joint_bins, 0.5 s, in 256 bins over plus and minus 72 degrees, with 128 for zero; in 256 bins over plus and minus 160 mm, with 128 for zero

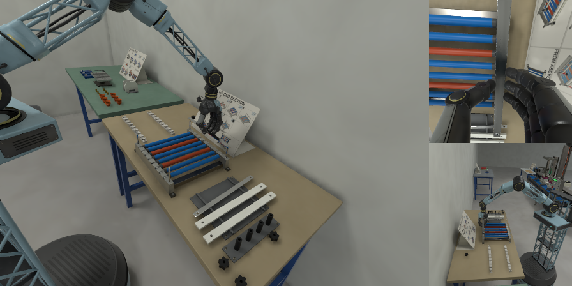R joints 12 54 -25 85 27 47 -25, 741 -358 992, 0 0 -100, 93 -37 0, 16, tips 0 -21 176, 30 18 178, 0 18 178, -30 18 178. Torso joints 650. Base. Camera -107 -816 1519, 76 37 -53, 49 -87 10

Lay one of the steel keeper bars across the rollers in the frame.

128 131 129 127 128 127 128 2 128 128 128 128 128 128 128 128 128 128 128 128 128 128 128 128
